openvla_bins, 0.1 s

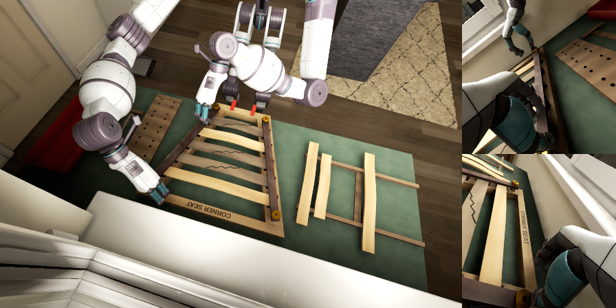R -249 112 733, -4 49 87, 70 64 -32, 43, tips 16 27 153, 33 91 155, 9 91 155. L -91 -167 892, -3 48 88, 34 -82 46, 43, tips 28 -27 153, 34 -90 154, 9 -91 154. Base. Camera 789, 3 -48 -88

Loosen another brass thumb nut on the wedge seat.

131 125 130 128 128 128 86 128 128 128 128 128 128 128 128 128 132 130 127 128 128 128 81 127 127 128 128 128 128 128 128 128 128 128 128
